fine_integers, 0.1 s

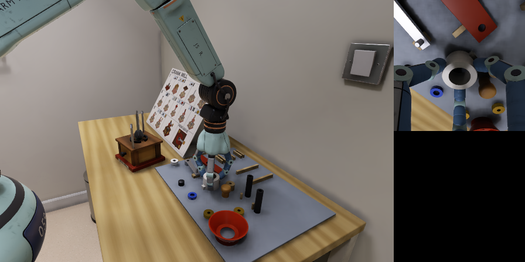R 525 -1 41, -1 0 -100, 39 -92 -1, 42, tips 0 -28 146, 25 15 146, -25 15 146. Base. Camera 210 -494 428, 43 81 -39, 89 -46 3
52469,-85,4104,-30734,-6208,109,4175,0,-2841,14633,2512,1466,14598,-2484,1522,14645,0,0,0

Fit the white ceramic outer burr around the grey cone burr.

52470,-85,4904,-30736,-6211,104,2731,0,-1262,14002,524,343,13669,-384,122,13645,-8,0,0
